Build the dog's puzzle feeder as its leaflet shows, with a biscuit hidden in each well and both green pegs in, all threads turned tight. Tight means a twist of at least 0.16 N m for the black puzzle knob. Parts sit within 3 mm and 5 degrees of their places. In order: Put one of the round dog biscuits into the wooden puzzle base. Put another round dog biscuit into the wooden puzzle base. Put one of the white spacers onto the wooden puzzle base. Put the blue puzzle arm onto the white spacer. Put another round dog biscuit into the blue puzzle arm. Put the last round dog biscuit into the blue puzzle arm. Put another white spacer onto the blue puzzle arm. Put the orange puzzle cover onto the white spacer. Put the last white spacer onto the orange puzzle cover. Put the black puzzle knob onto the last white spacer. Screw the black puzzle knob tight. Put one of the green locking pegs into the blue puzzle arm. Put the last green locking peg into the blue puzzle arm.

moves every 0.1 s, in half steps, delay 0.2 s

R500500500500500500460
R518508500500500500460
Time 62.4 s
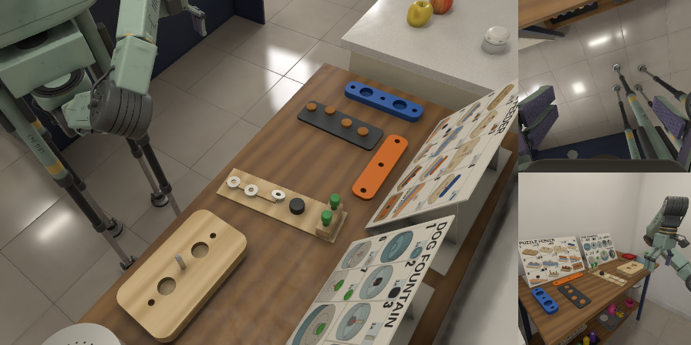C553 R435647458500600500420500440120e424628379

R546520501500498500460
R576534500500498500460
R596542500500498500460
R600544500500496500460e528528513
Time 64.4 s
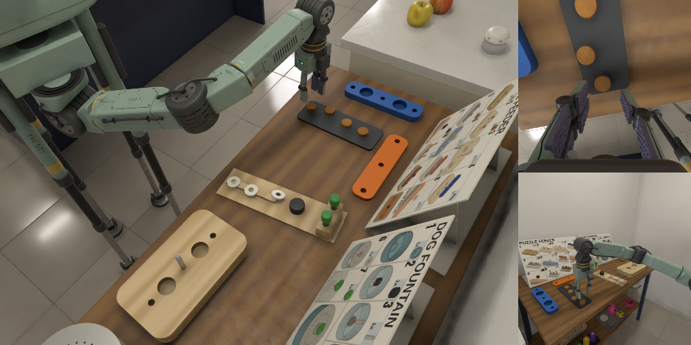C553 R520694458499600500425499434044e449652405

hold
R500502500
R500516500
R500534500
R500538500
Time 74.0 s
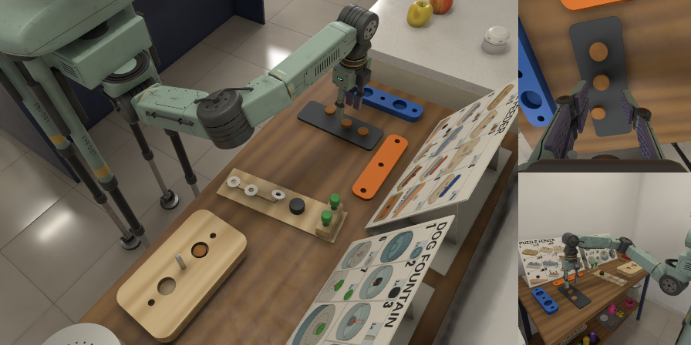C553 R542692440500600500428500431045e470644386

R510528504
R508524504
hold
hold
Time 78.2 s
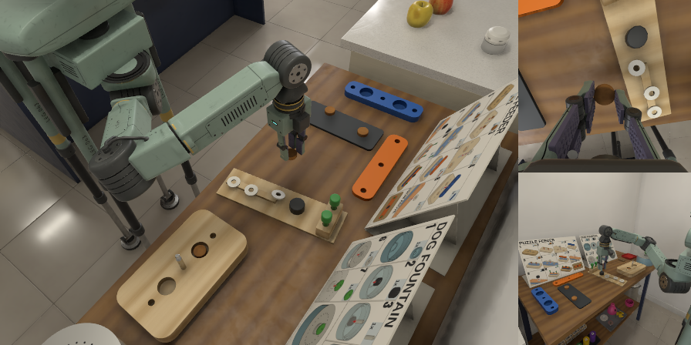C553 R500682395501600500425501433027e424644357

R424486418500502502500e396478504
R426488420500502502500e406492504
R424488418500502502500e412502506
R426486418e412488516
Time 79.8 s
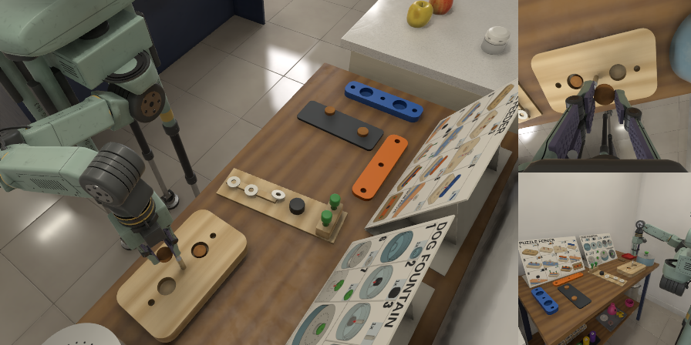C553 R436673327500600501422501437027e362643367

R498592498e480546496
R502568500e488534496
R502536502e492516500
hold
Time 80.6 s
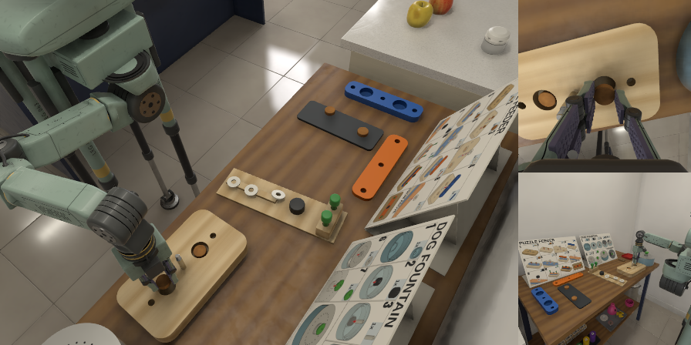C553 R433693324500600500422500438027e356651368

R500512500
R500524500
R500528500
R500522500500500498500
R500514500
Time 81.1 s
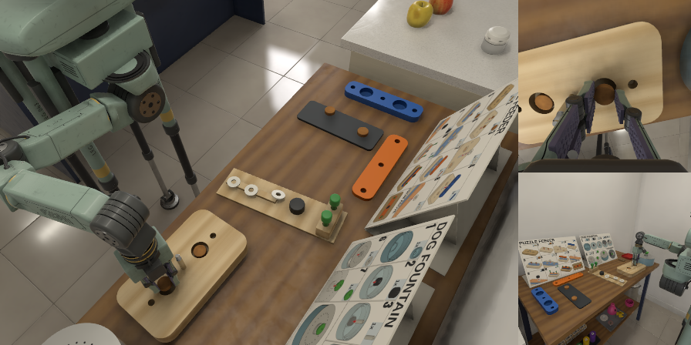C553 R433696324500600500422500438027e356652367

R500506500500500500510
R500502500500500500505
hold
hold
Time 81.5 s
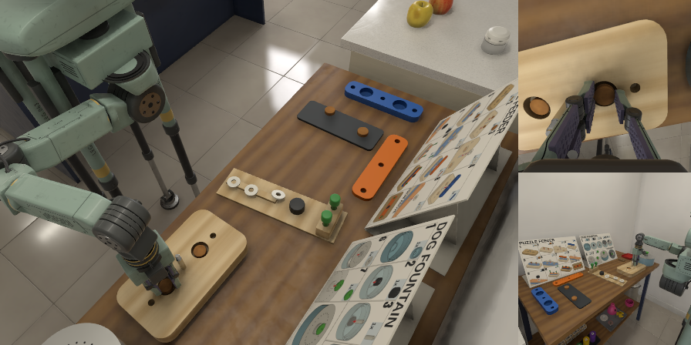C553 R433698324500600500422500438030e355654367

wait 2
R500472500
R500442500
R502414502
R504410508
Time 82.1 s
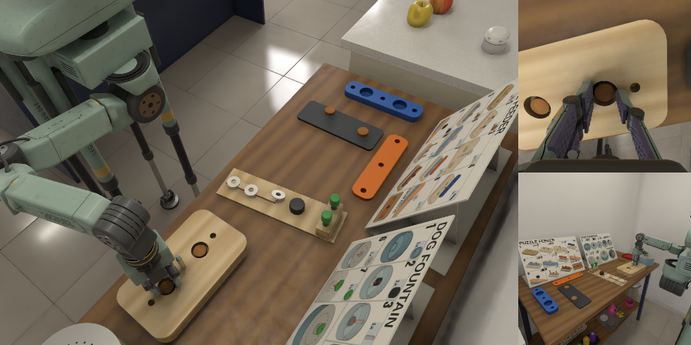C553 R433697324500600500422500438032e355653367

R521426530500496502500
R541454557500490502500
R554488573500488500500
R556508579502488500516e516490494
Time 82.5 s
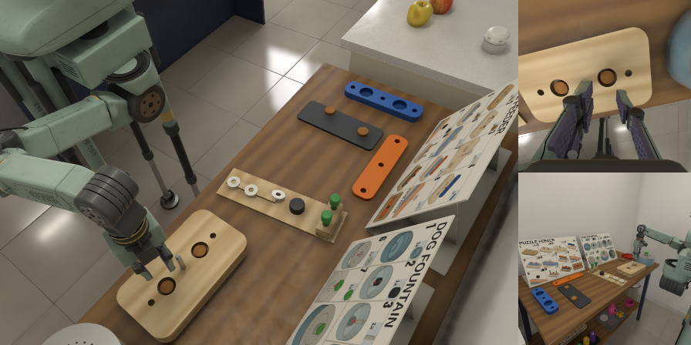C553 R434679327500600500423500437032e358644368

R560518585502486500500e520490492
R558520583502486500500
R560518583502486500500
R560518585502486500500
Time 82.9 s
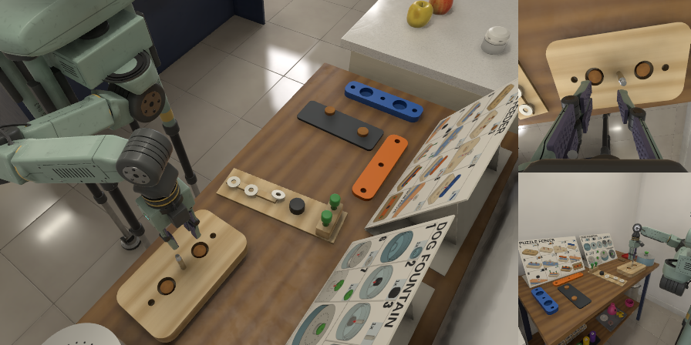C553 R446679343500600500429500430038e363641367

R558518583500486498500
R558520583500486498500e546490485
R558520583502488498500e554488485
R558520583502488500500e562486485
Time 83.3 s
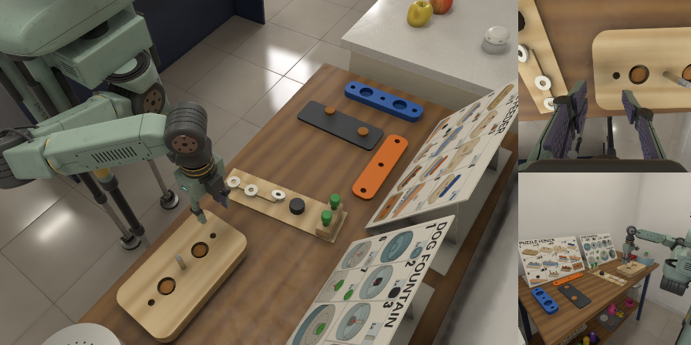C553 R459683361499600500437499423048e371640363

R558524583502486500500e568490486
R554532577502486498500e571514478
R537544553e553544471
R519548526500496500500e534540479
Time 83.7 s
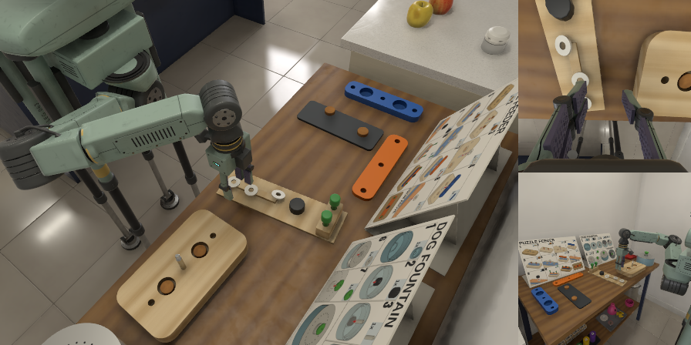C553 R472687379499600500444499417048e384637360

R506532508500498500500
hold
R500502500
hold
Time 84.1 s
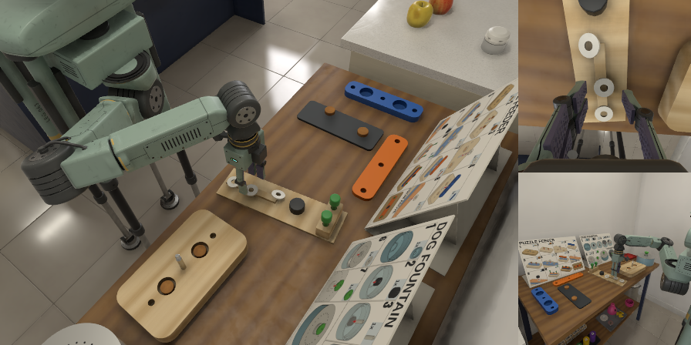C553 R477696386499600500448499415048e393643356

R500504500
R498516500
R498530502
R500534502
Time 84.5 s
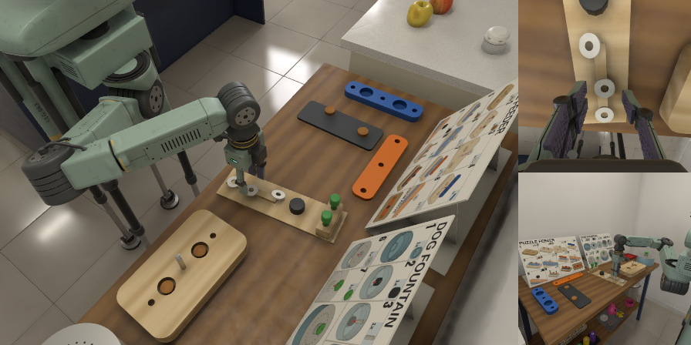C553 R477696386500600500448500415048e392644356

R500530502
R500516500
R500508500
hold
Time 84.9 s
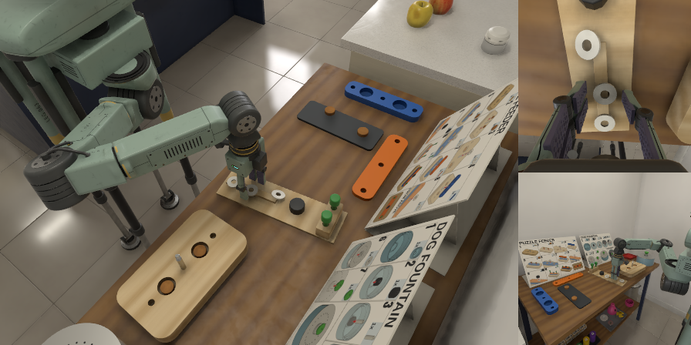C553 R477703386500600500448500415048e392646355

R500500500
R500498500500500500481
hold
hold
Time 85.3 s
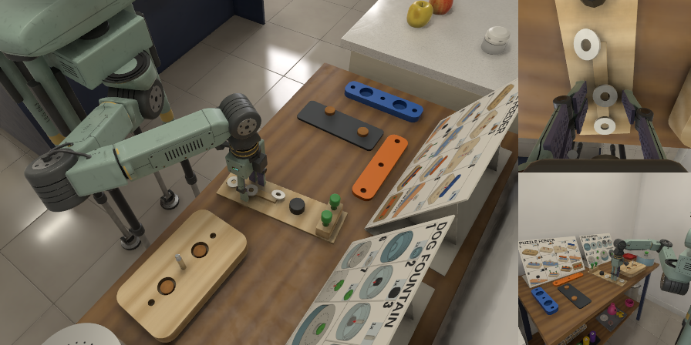C553 R477704386500600500448500415048e392647355

hold
hold
hold
hold
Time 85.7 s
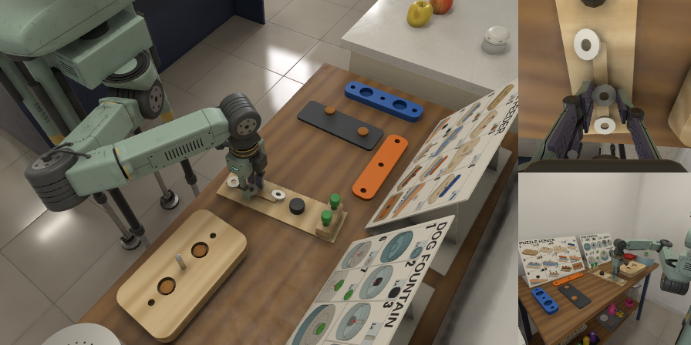C553 R477704386500600500448500415032e392647355

hold
R498474498
R496446492
R485430476500502500500
R471432457500504500500
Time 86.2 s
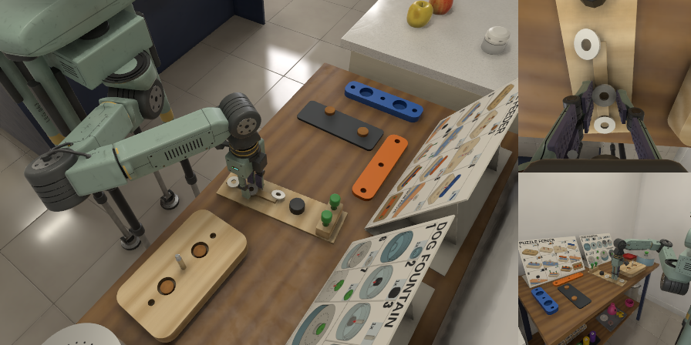C553 R477702386500600500448500415032e392646355

R457448437500506500500
R448464423500508500500
R444478421500508500500e436506517
R442482417500508500500
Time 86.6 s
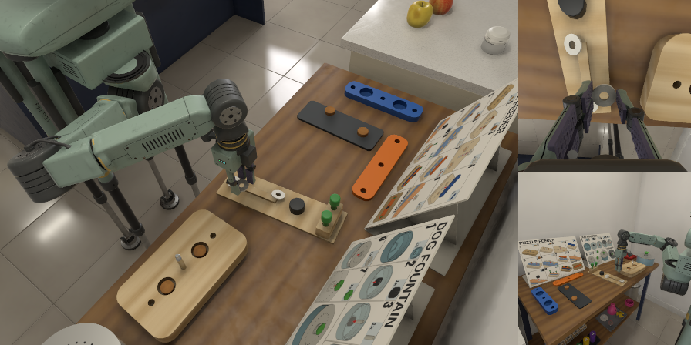C553 R471688378500600500446500416032e384643358

R442484415500508502500
R446484417500508502500
R446484419498508502500
R444484417498508500500e459486525
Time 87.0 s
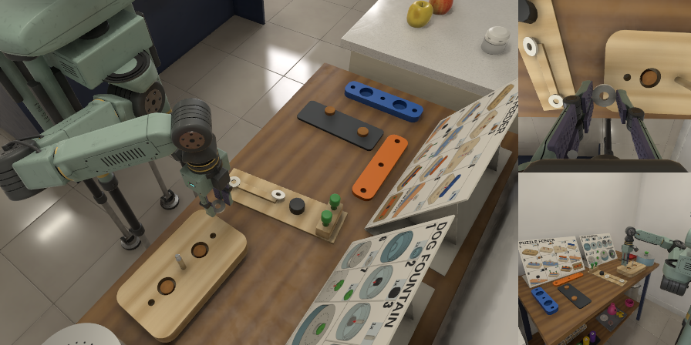C553 R459684360501600501441501419032e371646361

R444482417498508500500e461468531
R446484421498508500500e471478523
R459502441498506502500
R475520461500504502500
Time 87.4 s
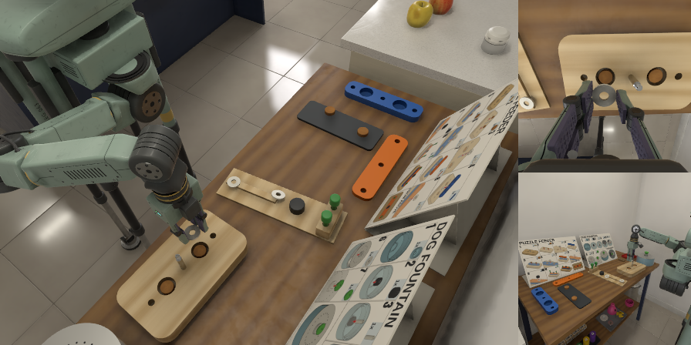C553 R447680343501600501436501423032e363644366

R490518484
hold
hold
hold
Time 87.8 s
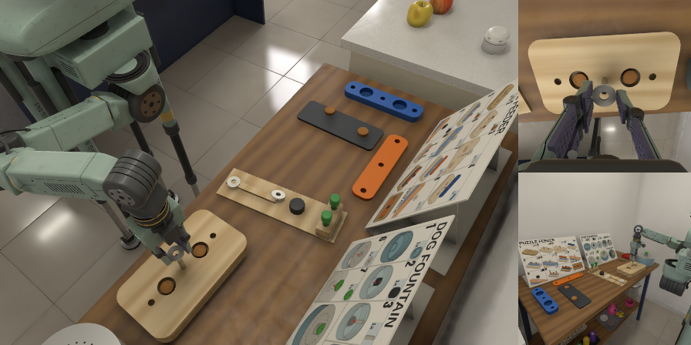C553 R441682334500600501434501425032e360645367

R500512500
R502526500
R502532500
R502532500
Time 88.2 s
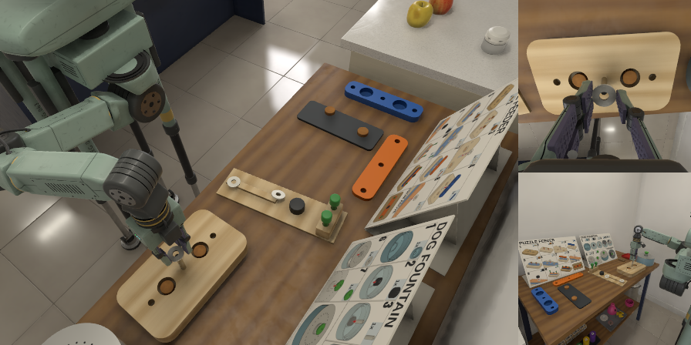C553 R441683334500600500434500425032e360646367

R500540500
R498550500
R500548500
R500538500
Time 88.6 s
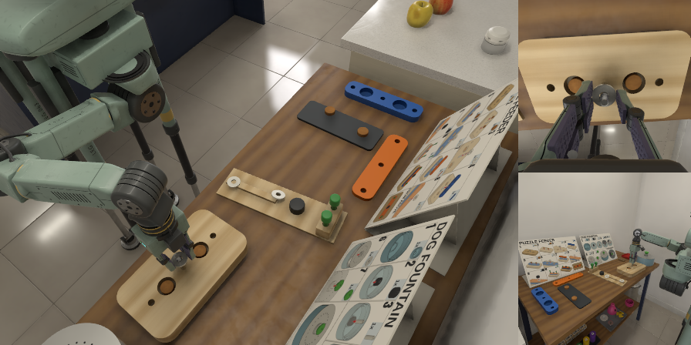C553 R441690334500600500434500425032e359649366

R500522502
R500510500500500500511
hold
hold
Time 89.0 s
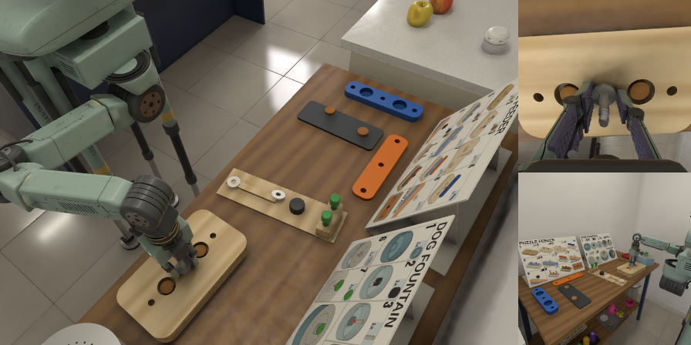C553 R441698334500600500434500425032e358654365

hold
hold
hold
R500470500
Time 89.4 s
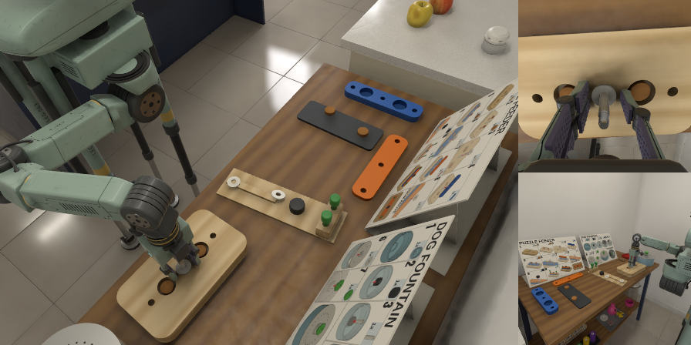C553 R441699334500600500434500425043e358654365

R500436502500500500527
R506408508
R516404516
R541428539500498500500e532450501
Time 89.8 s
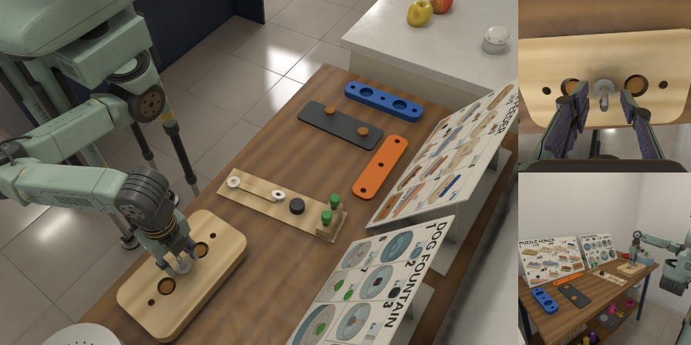C553 R441690334500600500434500425046e359651366

R563460561
R576486576
R576504576500498500500
R578512578
